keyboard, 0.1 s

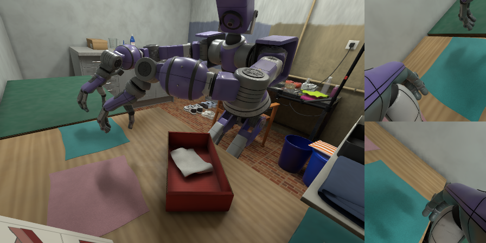R -366 324 700, 0 100 0, -71 0 -70, 57, tips 15 11 125, 21 83 125, 4 83 126, -13 83 122. L -195 302 511, 0 100 1, 98 0 20, 56, tips 15 -11 124, 21 -82 125, 4 -82 125, -12 -83 121. Base. Camera 406, 4 46 89, 100 -8 0

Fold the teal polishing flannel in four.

R> a4 f2 s5 e1 x1 L> a13 f4 w3 q3 x1
